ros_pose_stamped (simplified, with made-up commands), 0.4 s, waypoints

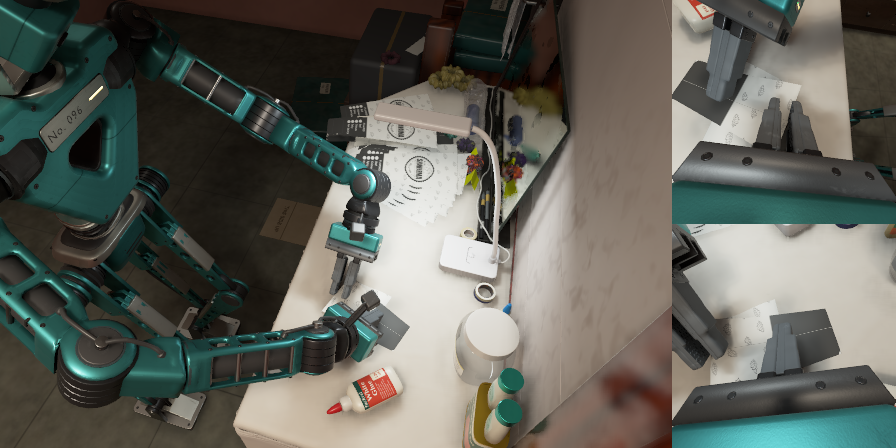R 615 -45 770, 32 70 -64, 91 -42 -1, 0. L 539 -12 786, -7 -70 -71, -100 9 1, 13. Camera 668 -468 1588, -18 59 -78, 96 29 0
right_pose: {position: {x: 0.6153, y: -0.0446, z: 0.7699}, orientation: {x: -0.763, y: -0.489, z: -0.355, w: 0.231}}
right_gripper: {position: 0.0000}
left_pose: {position: {x: 0.5392, y: -0.0122, z: 0.7858}, orientation: {x: 0.623, y: -0.682, z: 0.255, w: 0.285}}
left_gripper: {position: 0.0134}

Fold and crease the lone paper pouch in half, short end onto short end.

right_pose: {position: {x: 0.6159, y: -0.0452, z: 0.7667}, orientation: {x: -0.764, y: -0.489, z: -0.353, w: 0.230}}
left_pose: {position: {x: 0.5365, y: -0.0102, z: 0.7650}, orientation: {x: 0.625, y: -0.682, z: 0.254, w: 0.283}}
left_gripper: {position: 0.0130}
